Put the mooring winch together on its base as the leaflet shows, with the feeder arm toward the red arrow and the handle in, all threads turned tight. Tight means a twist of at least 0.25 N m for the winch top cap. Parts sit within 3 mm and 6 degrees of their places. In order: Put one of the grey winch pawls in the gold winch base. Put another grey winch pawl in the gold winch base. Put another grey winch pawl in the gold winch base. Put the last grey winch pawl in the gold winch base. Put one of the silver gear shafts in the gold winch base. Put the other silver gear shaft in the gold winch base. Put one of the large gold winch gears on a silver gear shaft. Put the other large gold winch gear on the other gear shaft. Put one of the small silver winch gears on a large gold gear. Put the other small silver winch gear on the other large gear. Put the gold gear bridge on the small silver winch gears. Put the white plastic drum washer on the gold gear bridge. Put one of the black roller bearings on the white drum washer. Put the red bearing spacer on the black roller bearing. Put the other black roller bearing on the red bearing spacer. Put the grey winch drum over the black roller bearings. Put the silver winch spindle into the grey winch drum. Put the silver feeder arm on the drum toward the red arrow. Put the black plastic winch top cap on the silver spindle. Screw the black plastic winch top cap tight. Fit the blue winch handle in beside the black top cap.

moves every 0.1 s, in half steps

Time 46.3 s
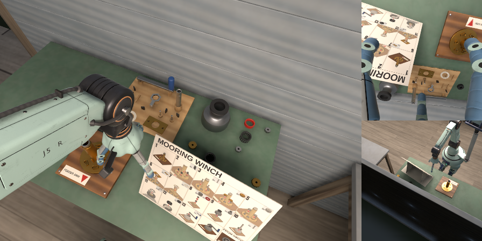C559 R466636302500600500427500568142t500418647i571541647m429541647e426545230

hold
R500494500
R501486502e500486500
R501482502e501478502
R501492502e501482502
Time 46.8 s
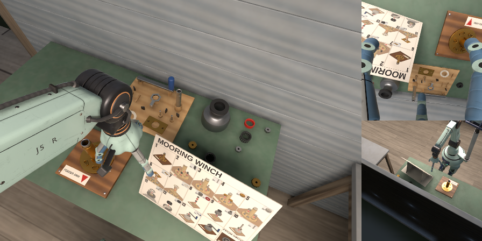C559 R466633302500600500427500568142t500418647i571541647m429541647e426542230

R500506500
hold
hold
hold
R515500526502494499500t500503500i497498500m503498500
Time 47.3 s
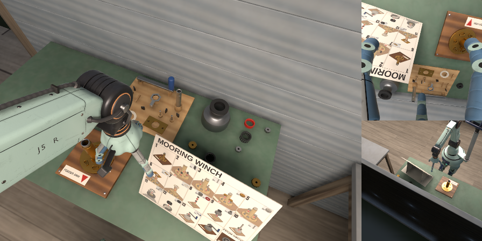C559 R467634303500600500426500567142t500418647i571541647m429541647e426542230

R526500555502488499500t500512500i490494500m510494500
R536504577503482498500i490494500m510494500
R542510587505480497500t500510499i491495499m509495499
R544520590505478497500t500507499i491495499m509495499
R542528590507476496500t500506500i490495500m510495500
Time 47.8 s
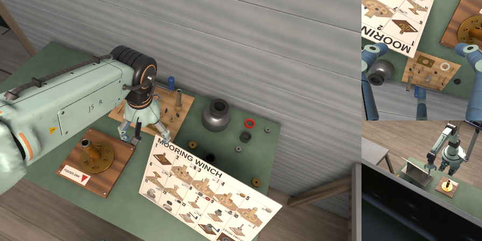C559 R477637325501600503415500553115t500434646i556532646m444532646e435550247

R540540586507474496500t500506500i489494500m511494500
R539552582506474494500t500506500i489494500m511494500
R535566573506474494500t500507500i490494500m510494500
R531574566507474493500t500508500i490494500m510494500
R527582556507476493500t500509500i490494500m510494500
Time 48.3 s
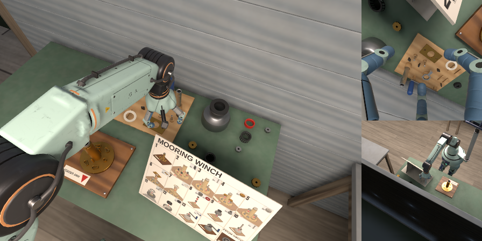C559 R487654345505600508405502531085t500444646i541524647m459524647e444565265

R522588548506476494500t500509500i490494500m510494500
R518592538506478494500t500509500i490494500m510494500
R515592533506480494500t500511500i490494500m510494500
R511576524504484495500t500512500i490494500m510494500
R508558516503488498500t500512500i490494500m510494500
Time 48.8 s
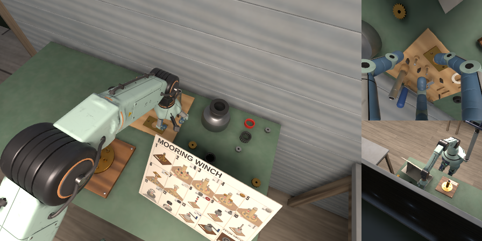C559 R492677354507599512401505513052t500460646i527515647m473515647e449579275

R503532508t500512500i490494500m510494500
R501510502502498499500t500512500i489494500m511494500
Rt500512500i495497500m505497500
R500500500t500512500i495497500m505497500
Rt500506500i498499499m502499499
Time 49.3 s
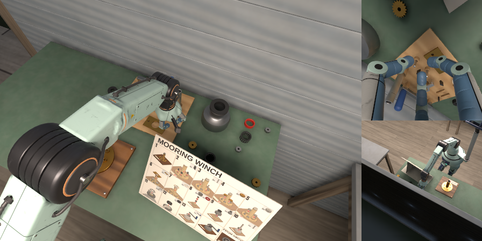C559 R492679355507599513401506511023t500478647i516509647m484509647e450581277

Rt500508496i486492493m514492493 B500499501
Rt500502500i497498499m503498499 B502496504
Rt500511496i487492493m513492493 B504491508
Rt500499502i506503503m494503503 B507485513
Rt500502500i499499500m501499500 B509480518
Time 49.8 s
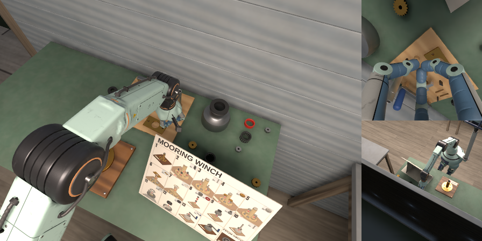C559 R492679355507599513400506508007t500485645i509504644m491504644e452581276

Rt500497503i507505504m493505504 B512476522
B513473525
Rt500499501 B515470528
B516467530
B517465532
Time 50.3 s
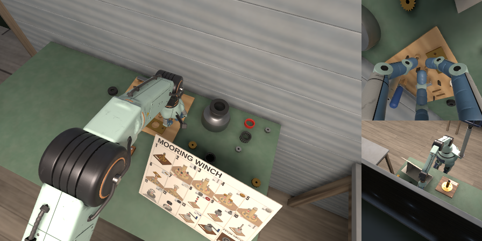C559 R494679358505599514400506498016t500484647i514508646m486508646e462581275

B517465532
R500500500 B517465532
B517465532
B516466531
B515469529
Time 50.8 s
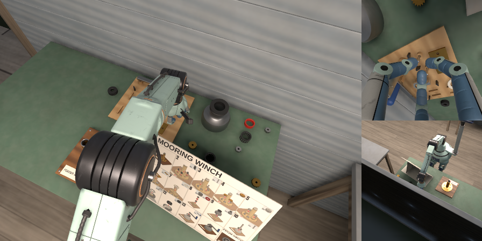C559 R497679361504599514401506485016t500484647i514508646m486508646e475581275

B514472527
B513474524
B511478520
B508482516
B505487511
